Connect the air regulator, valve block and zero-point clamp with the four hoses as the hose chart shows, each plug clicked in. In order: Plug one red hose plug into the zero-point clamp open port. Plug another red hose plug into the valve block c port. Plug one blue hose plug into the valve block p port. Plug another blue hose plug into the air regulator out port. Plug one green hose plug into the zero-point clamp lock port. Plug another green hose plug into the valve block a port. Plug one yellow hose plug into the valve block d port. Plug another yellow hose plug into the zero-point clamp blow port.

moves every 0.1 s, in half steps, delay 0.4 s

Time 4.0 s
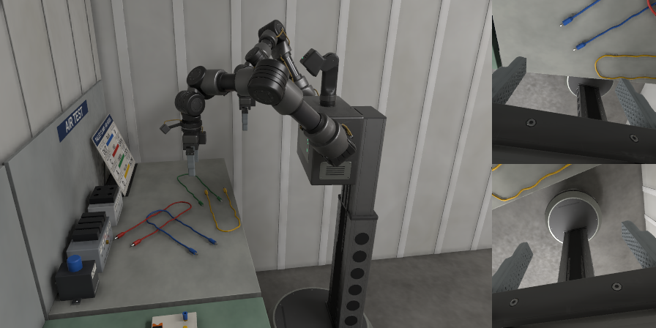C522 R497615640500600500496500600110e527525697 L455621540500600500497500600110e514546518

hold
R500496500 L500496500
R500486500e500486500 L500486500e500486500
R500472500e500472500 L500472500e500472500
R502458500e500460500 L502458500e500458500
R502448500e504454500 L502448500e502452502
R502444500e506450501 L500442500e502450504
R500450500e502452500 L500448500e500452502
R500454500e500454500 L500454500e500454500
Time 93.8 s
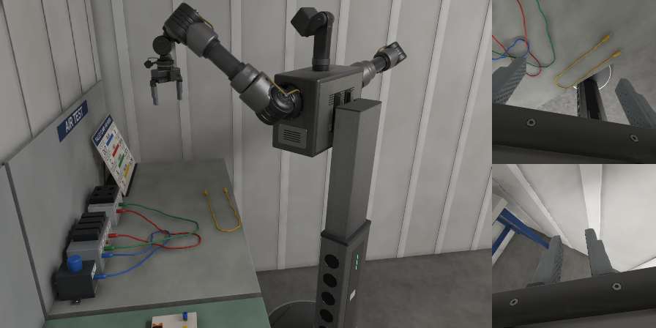C522 R583635761444564552568500573028e672550718 L420585624500600500564500577110e450510568

L526558515507516509460
L536586520511520511460
L538596522511520509460e456556481
L540602523511518507460e457562493
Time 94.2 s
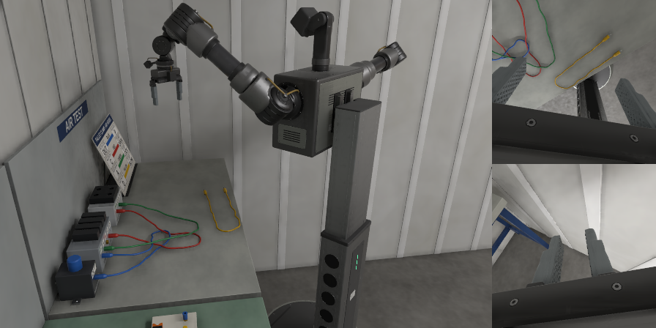C522 R583635761444564552569500573028e672551718 L420585624500600500564500577110e450510568

L540604523509516507463
L538602520509516507500
L538604520507514505500
L538604520507514505500
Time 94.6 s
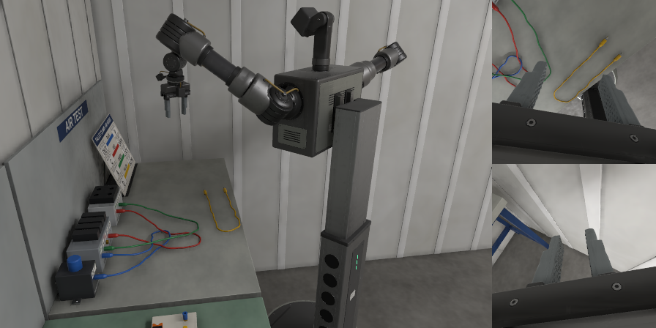C522 R583635761444564552569500573028e672551718 L428603628494600507574500568058e443517564

L536604520509514505500
L534604520509514505500e473582527
L532606518509512505500
L532608518507514505500
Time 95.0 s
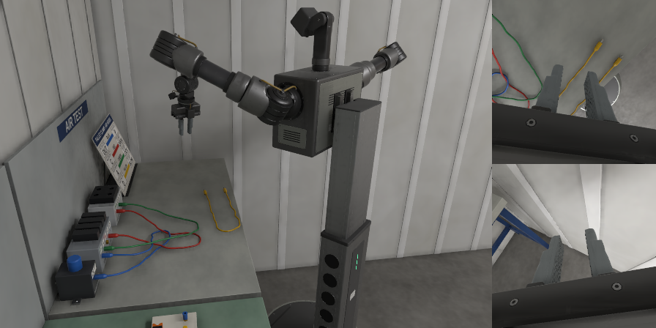C522 R583635761444564552569500573028e672551718 L435624633490599513580500560028e436529567

L532606518509514505500
L532606520509514505500e490582531
L530606518509514505500e493590525
L528608519511516505500e493610509
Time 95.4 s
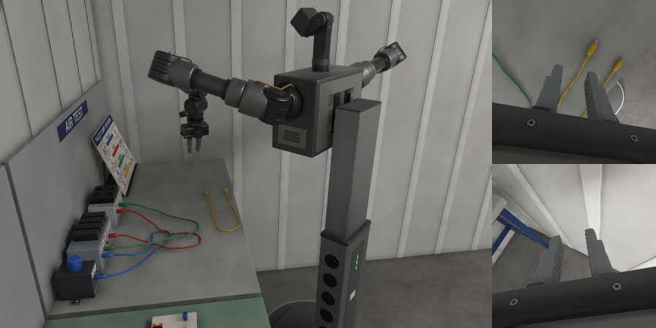C522 R582635761444564552569500573028e672551718 L442645637488597519585500552028e431545573

L524608517511518505500e493614495
L516600516513520506500e498602486
L511586513513520506500e502584482
L505556507510514503500e500552482
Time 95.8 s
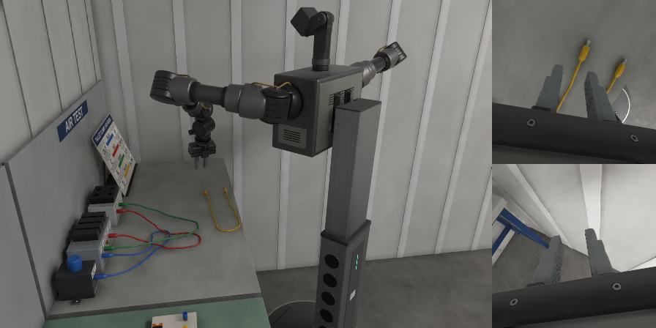C522 R583635761444564552569500573028e672550718 L448666641487596526590500543028e429562579

L502520502
hold
hold
hold
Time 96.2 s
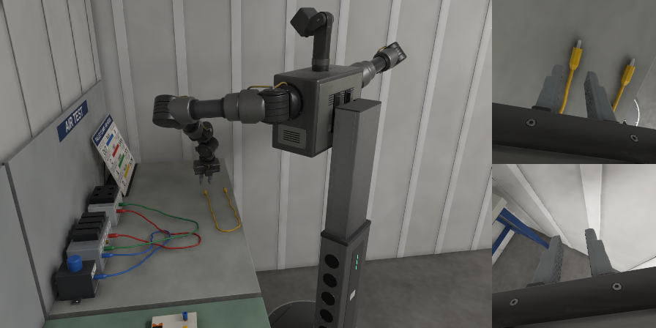C522 R582635761444564552569500573028e672551718 L452685644488593536595500531028e429583578

L495526511500502500500
L494550521
L493558523500502500500
L494546519
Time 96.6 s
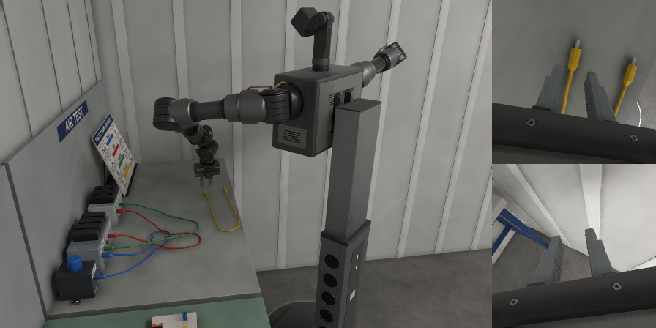C522 R583635761444564552569500573028e672551718 L452686644488592537595500530028e429585577

L496532514
L499522508
L500510504502500500500
hold
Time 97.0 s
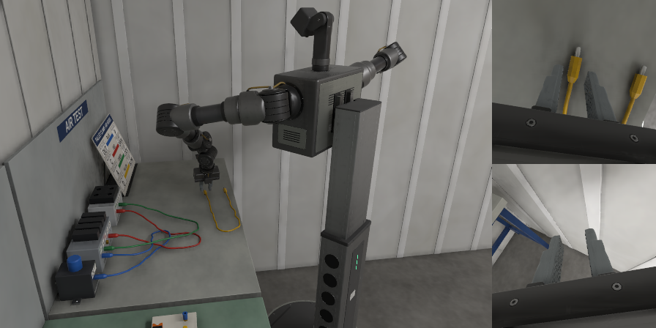C522 R582635761444564552569500573028e672551718 L451695648489592537596500529028e431591579

hold
L500500500500500500472
hold
hold
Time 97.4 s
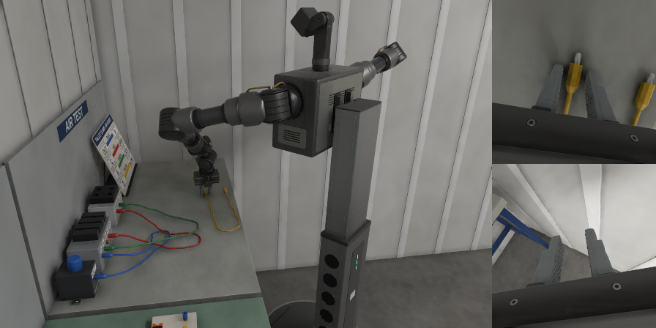C522 R583635761444564552569500573028e672551718 L450699649489592538596500529028e432595581

hold
hold
hold
L495476491500494500500e494478497
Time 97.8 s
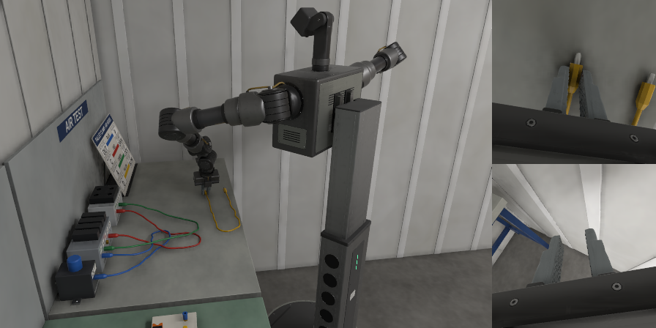C522 R583635761444564552569500573028e672551718 L450699649489592538596500529014e432595581

L490454479500486500500
L480444462500474500500
L470450444500466500500
L458456429500462500500e482466444
L451464416500460500500e483466436
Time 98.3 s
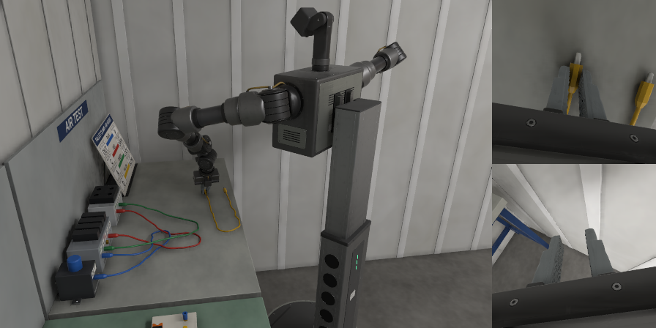C522 R582635761444564552569500573028e672551718 L450696648488592538595500531013e432594580

L446470409500462500500e488472426
L441476403498462500500
L439482400500464500500e494492395
L439486398500466500500e502500392
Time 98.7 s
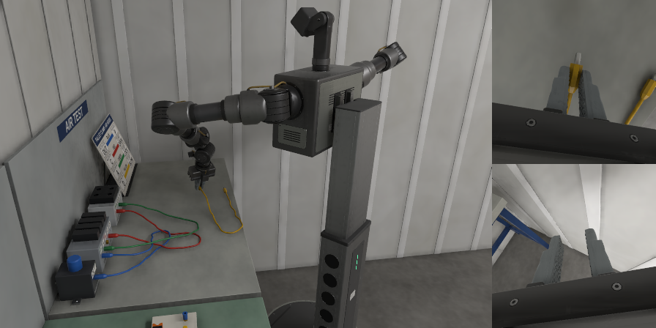C522 R583635761444564552569500573028e672551718 L443686637479592534585500552013e428587572

L437490398500468500500e508496396
L435492400498470500500e511490405
L437496402500470500500e516488411
L437498402500468500500
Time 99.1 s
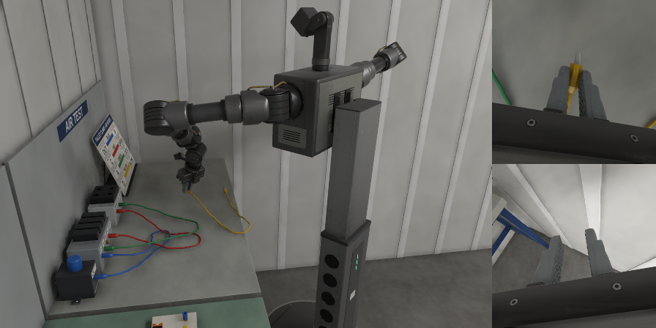C522 R583635761444564552569500573028e672551718 L432682617472592527569500572013e426582554

L435502400500468500500
L435504400500468500500
L435506402500468502500
L432508404500466502500e522496452
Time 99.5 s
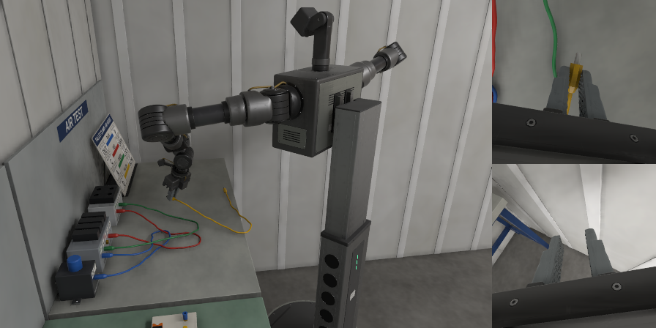C522 R582635761444564552569500573028e672551718 L419681597467592521552500585013e428581534

L430512408498464500500e514494463
L432514412500462500500e513500475
L437518420500460500500e507506489
L441520433500460502500e500508504
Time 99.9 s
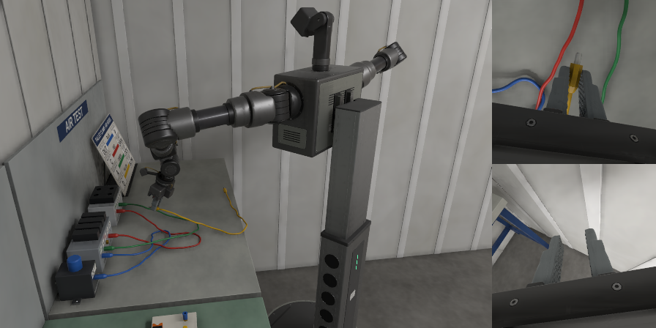C522 R583635761444564552569500573028e672551718 L406681578463592513532500595013e433580519

L447522452500460502500e494518517
L457522467500462500500e491522523
L476514483500476500500e494516517
Le497506510
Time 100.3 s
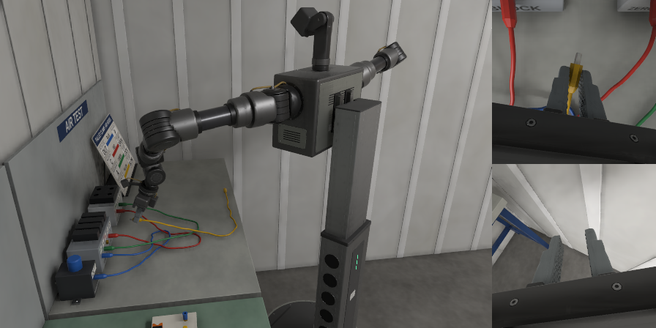C522 R583635761444564552569500573028e672551718 L393685561461592502505500600013e436580513

L500500498
L502500498500500500500
L500500498
hold
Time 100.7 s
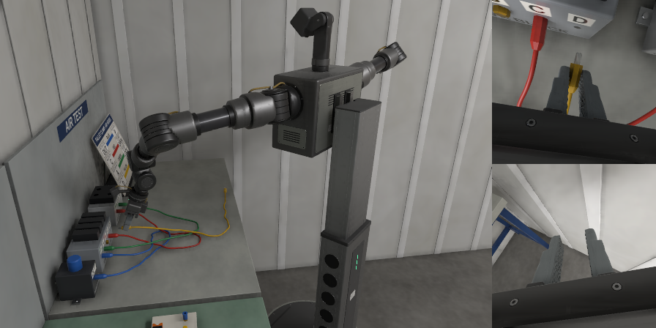C522 R582635761444564552569500573028e672551718 L386688555461592494485500599013e435583516

hold
L481500492
L464498482
L464498482
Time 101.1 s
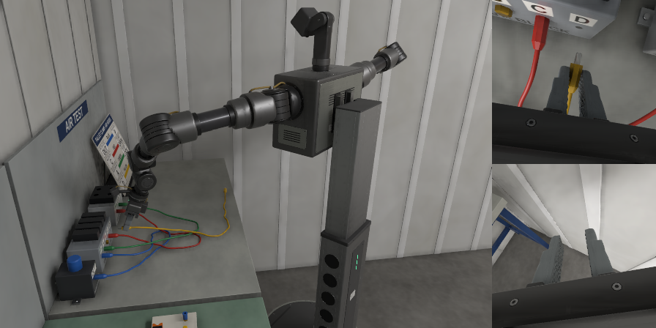C522 R583635761444564552569500573028e672551718 L386688554461592494484500599013e435583517

L475500491
L478500498
L480500498
L484500498
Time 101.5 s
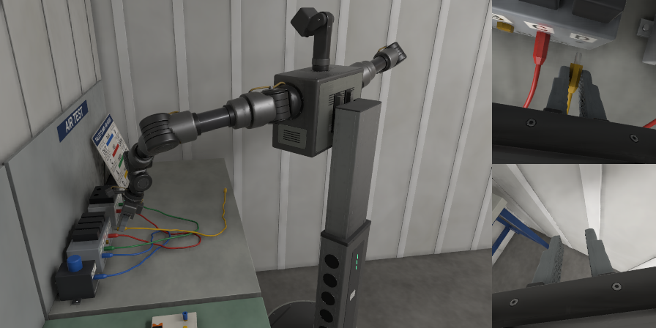C522 R583635761444564552569500573028e672551718 L382688552461592494484500599013e435584517

hold
hold
L492500499
L490500499
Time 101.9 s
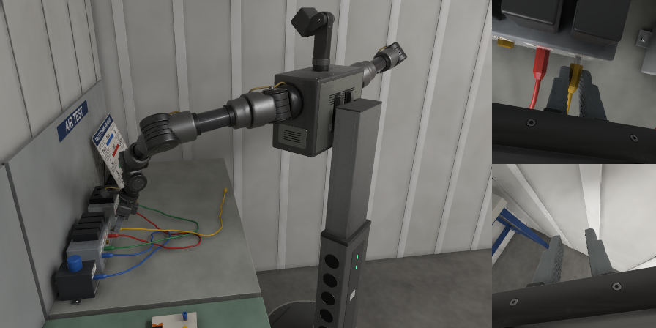C522 R583635761444564552569500573028e672551718 L378688552462592494485500599013e434584518

L484500498
L476500497500498504500
L470500497
L466500494499500506500
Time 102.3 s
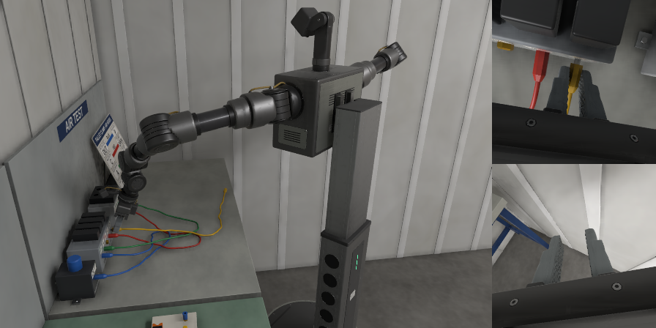C522 R583635761444564552569500573028e672551718 L378688552462592494485500599013e434584518

L468502494499500508500
L476500497
L488500499499498506500
L500500500500498502500
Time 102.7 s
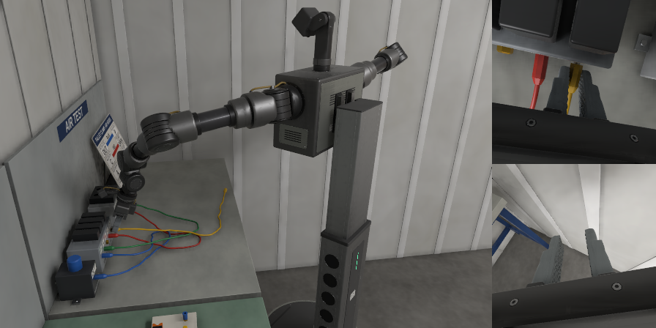C522 R583635761444564552569501573028e672551718 L376688551462592494485500599013e434584519

hold
hold
hold
hold
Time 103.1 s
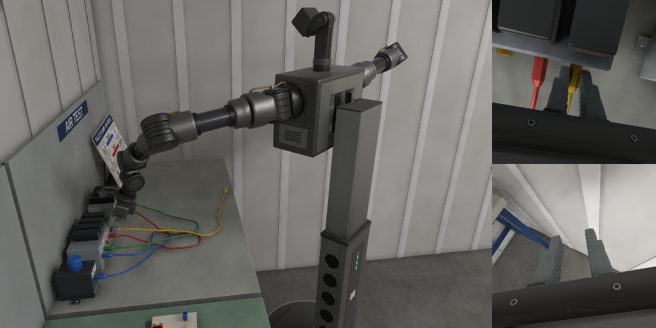C522 R583635761444564552569501573028e672551718 L376688551462592493485501599013e434585520

hold
hold
hold
L500500500500500500515
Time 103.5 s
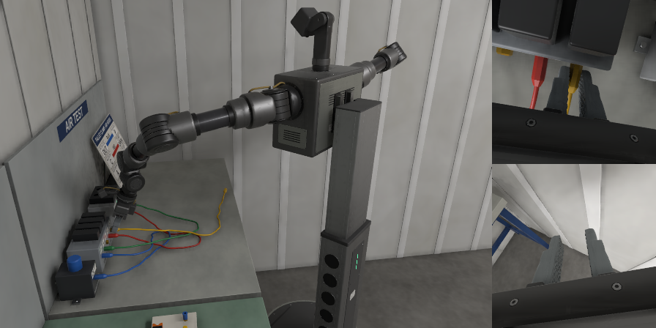C522 R583635761444564552569500573028e672551718 L376688551461592493484501599013e434584519

hold
hold
hold
hold
hold
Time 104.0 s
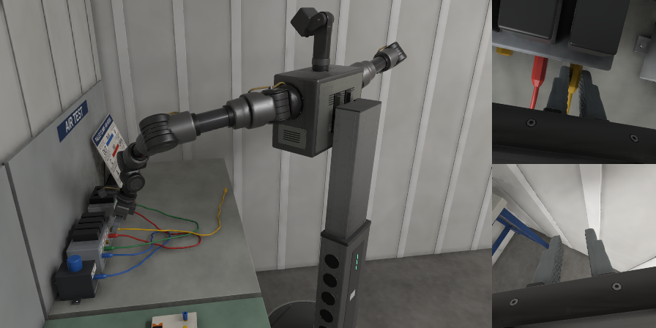C522 R583635761444564552569500573028e672551718 L376688551461592493484501599013e434584519

L509486507
L528462519
L547448533500508500500
L559452545500522500500
L564462556500534500500
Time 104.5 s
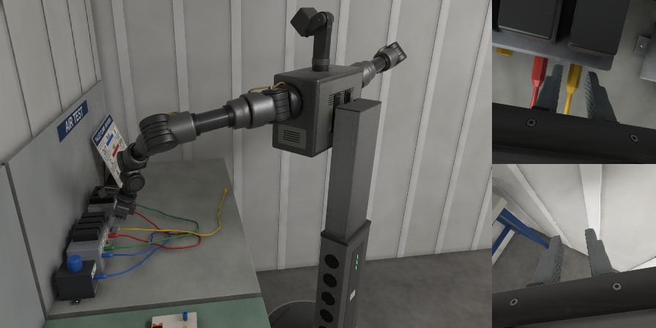C522 R583635761444564552569500573028e672551718 L376688551461592493484501599028e434584519

L569472564500540500500e503482488
L574478571500542500500
L580482579500542498500
L583486584500542498500
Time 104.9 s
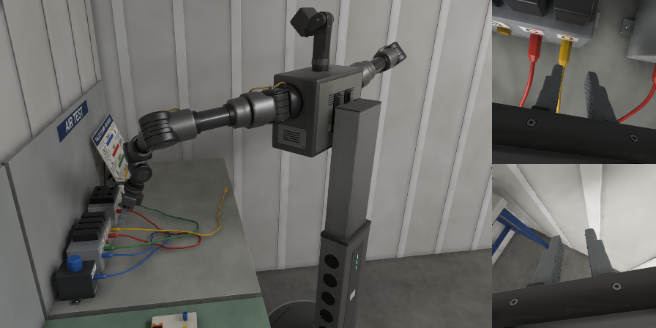C522 R582635761444564552569500573028e672551718 L384680557461592496490500600028e435581515

L587488586500540500500
L589492587500540500500e481500546
L589494589500538498500e477500560
L587498588500538498500e476502568
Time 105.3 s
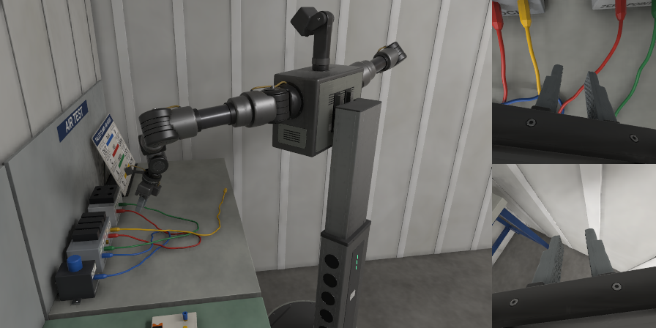C522 R583635761444564552569500573028e672551718 L399675571461592507519500598028e435578514

L587500588500536500500
L588502591500538500500
L588504593500538500500
L586506590500538498500e487514597
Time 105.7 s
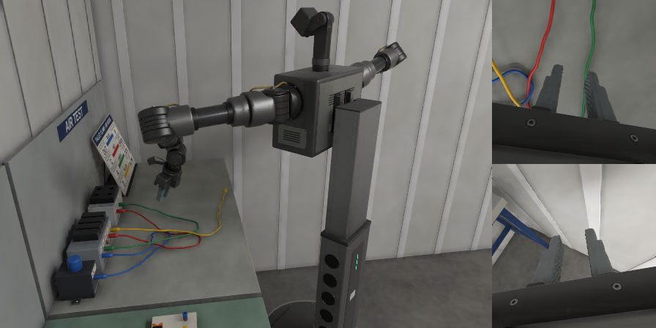C522 R583635761444564552569500573028e672551718 L416673589465592517545500589028e432579523

L586508590500538498500e492512604
L586510590500540500500e496516604
L585514588500540500500e503524599
L581516586500540500500e508524591
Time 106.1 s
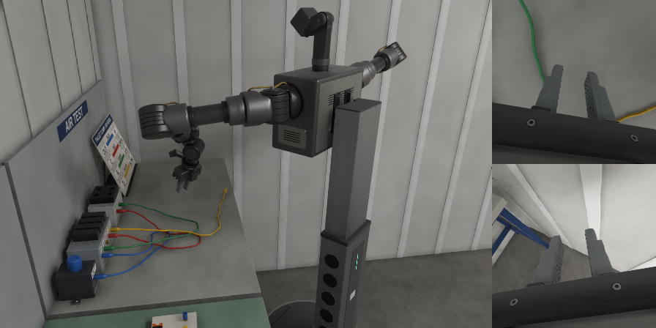C522 R583635761444564552569500573028e672551718 L434673607470592526566501575028e427581540

L575518581500542498500e513524580
L568518574500542500500e514524570
L563522566500542500500e514526558
L554522558500542500500e513526544
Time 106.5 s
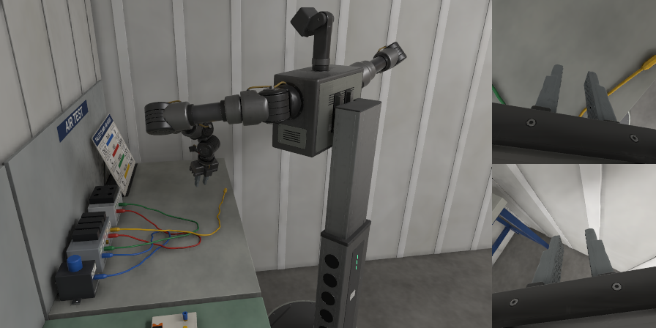C522 R583635761444564552569500573028e672551718 L453676627479592533586501551028e427586565

L545524549500542500500e511526529
L534526538500542498500e510522517
L523528527502542498500e506516505
L510522515502532500500e502512498
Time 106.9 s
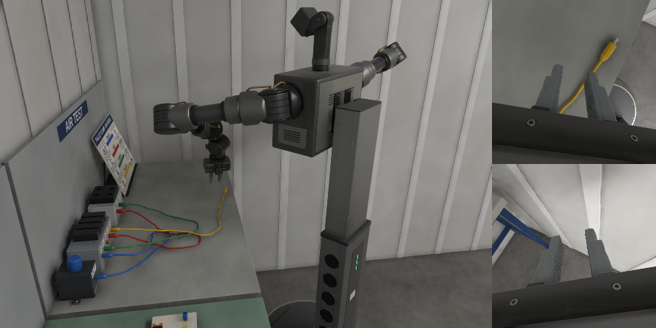C522 R583635761444564552569500573028e672551718 L465679640489592537596501528028e429589576

L506512505500518500500
hold
hold
hold
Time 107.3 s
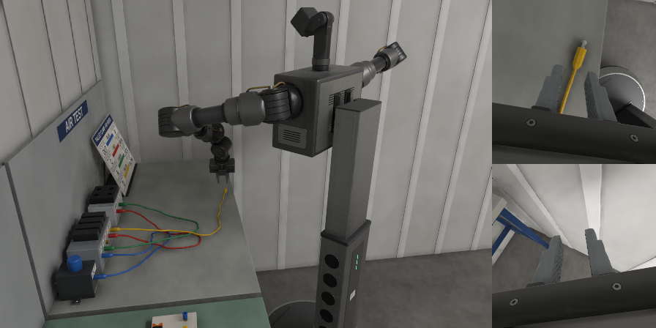C522 R583635761444564552569500573028e672551718 L472685649502592539600500496028e432594580

L503526510
L504550521502498500500
L505558525
L502546520
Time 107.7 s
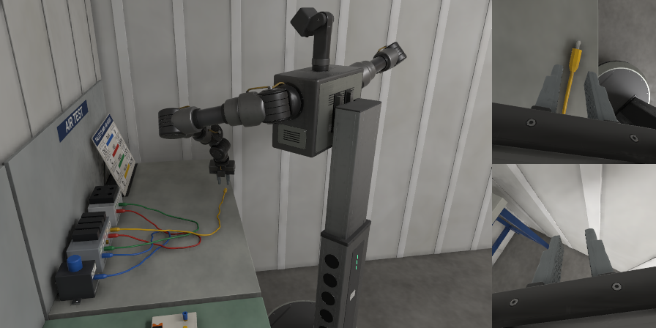C522 R583635761444564552569500573028e672551718 L473686649503592539600500491028e432595581

L502532514
L501522506
L500510504
hold
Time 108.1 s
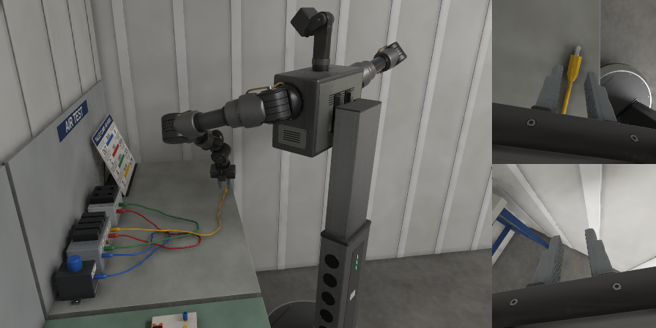C522 R583635761444564552569500573028e672551718 L473694653503592539600500492028e434601583

hold
L500500500500500500472
hold
hold
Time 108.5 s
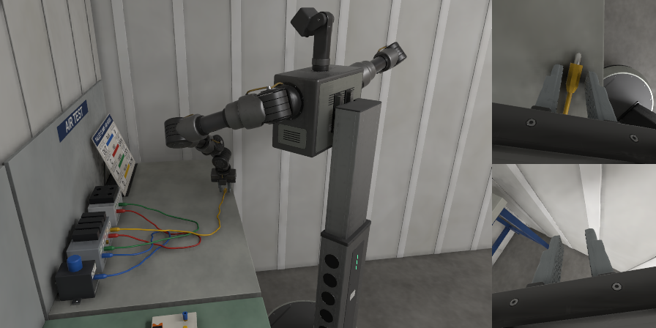C522 R583635761444564552569500573028e672551718 L474699655503592539600500492028e436605584

L500500498
hold
hold
hold
hold
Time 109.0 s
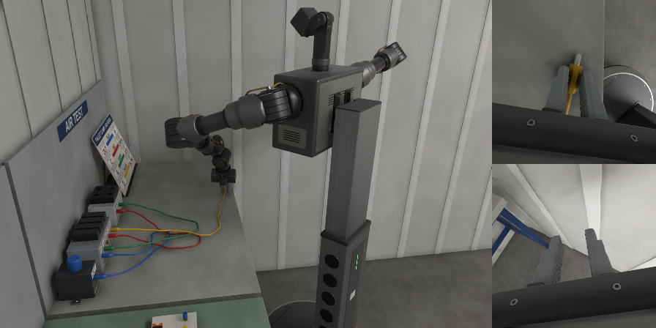C522 R583635761444564552569500573028e672551718 L473699655503592539600500492014e436605584

L492478497500492500500e494480501
L485456492500484500500
L471448487500472500500
L460456481500464500500
L448460478500458500500
L438466475500458500500
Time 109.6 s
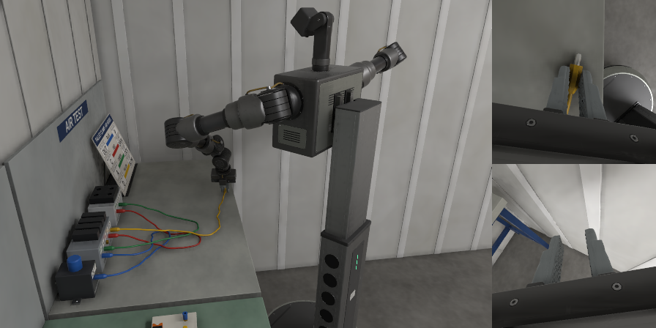C522 R583635761444564552569500573028e672551718 L473698655502592539600500493013e436604584

L429472472500458500500e485472472
L419474469500458500500e484470466
L413478466500458500500e486472464
L407482465500458500500e486476460
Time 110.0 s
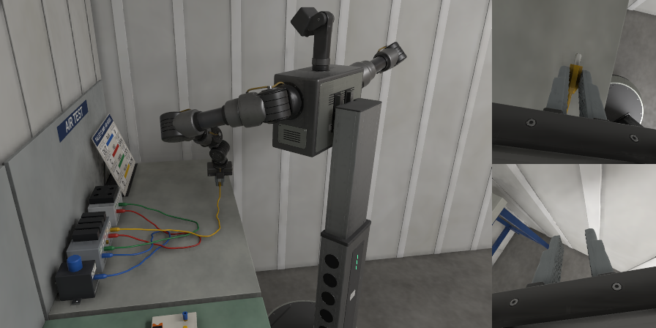C522 R583635761444564552569500573028e672551718 L466688651493592539599500516013e433598580

L404486463500458500500
L398488460500458500500
L396492460500458500500
L394496460500460500500
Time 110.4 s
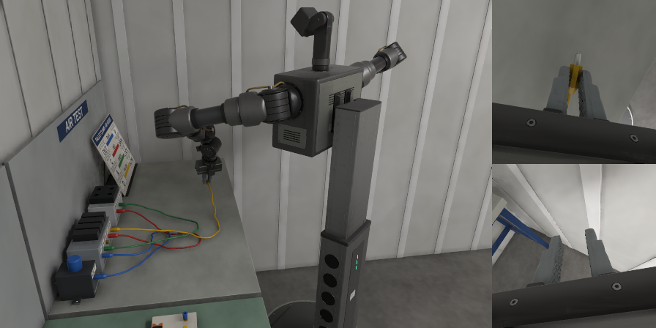C522 R583635761444564552569500573028e672551718 L450683645483592536590500544013e430592574

L394498460500460500500e495486473
L392500462500458500500
L393502464500458500500
L397506464500458500500
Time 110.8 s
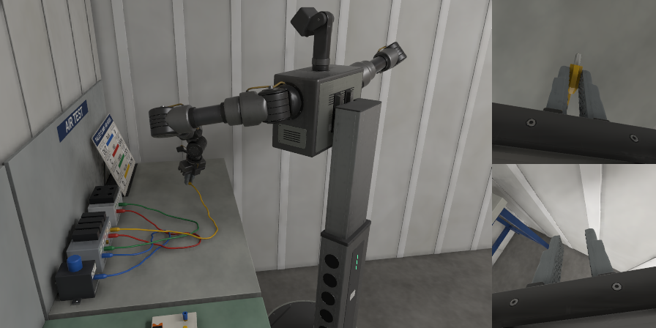C522 R583635761444564552569500573028e672551718 L430681637473592529573499568013e428589565

L403508465500458502500
L407512465500458502500
L413514470500458502500e503506527
L421514473500458500500
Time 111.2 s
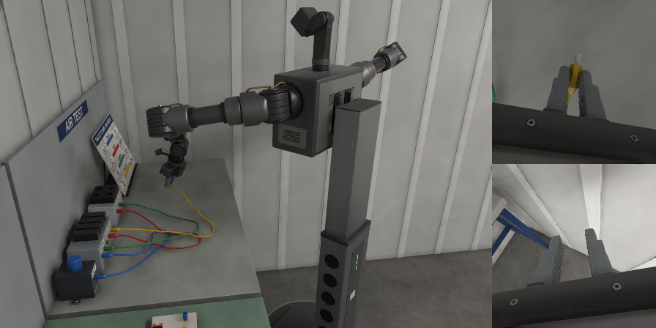C522 R583635761444564552569500573028e672551718 L409681630467592521551499586013e427588561

L430514478500458500500
L438516481500458500500
L447518486500460502500
L459520489498462502500e520534555
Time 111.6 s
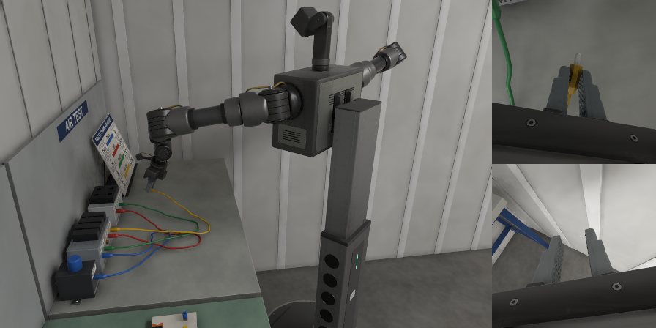C522 R583635761444564552569500573028e672551718 L390683623462592510524499597013e428590563

L478514496500474500500
L494506497500488500500
hold
hold
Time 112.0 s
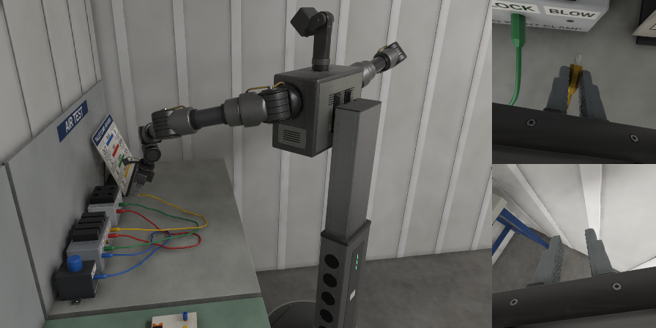C522 R583635761444564552569500573028e672551718 L377687619461592499495499600013e429593572

hold
L487500492
L475500487498502500500
L473500487
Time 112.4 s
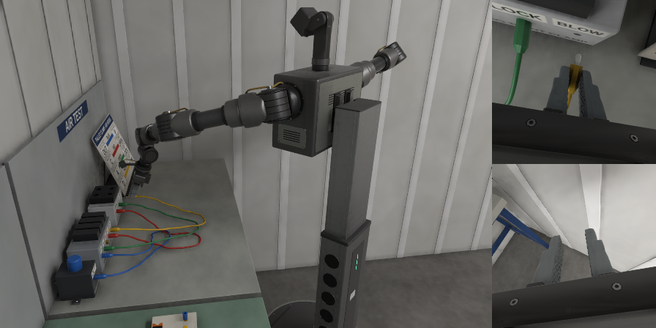C522 R583635761444564552569500573028e672551718 L374688618461592494484500599013e431597576

L479500492
L480498496500500502500
L480498498
L486498498
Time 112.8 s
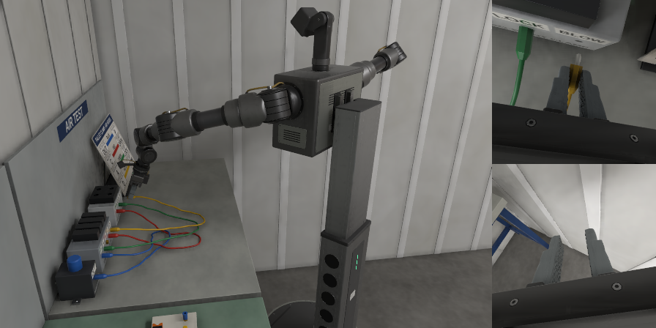C522 R583635761444564552569500573028e672551718 L372688617461592494484500599013e431597577

hold
L490500499
hold
hold
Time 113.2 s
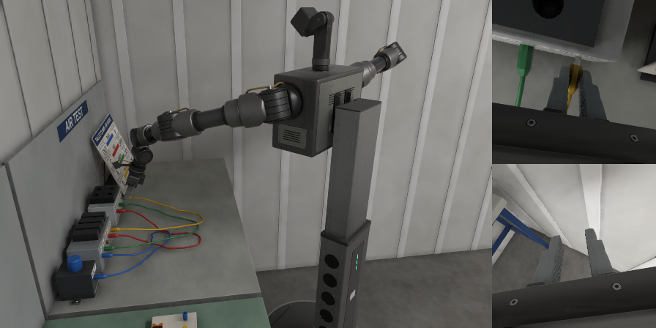C522 R583635761444564552569500573028e672551718 L368688615461592493485501599013e432597579

hold
L486500498
L478500498500500504500
L470500497
